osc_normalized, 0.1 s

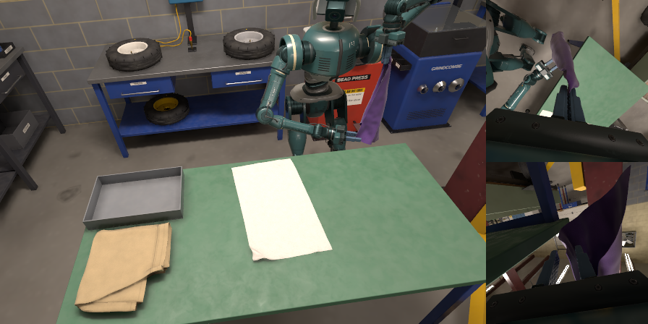R 323 95 824, 44 90 0, -90 44 0, 30. L 304 133 1223, 15 1 -99, 94 31 14, 3. Base. Camera 1434 -639 1823, -72 8 -69, 16 99 -5

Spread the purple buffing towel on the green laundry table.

[0.000, 0.000, 0.000, 0.000, 0.000, 0.000, 0.64, 0.000, 0.000, 0.000, 0.000, 0.000, 0.000, 0.97, 0.000, 0.000, 0.000]
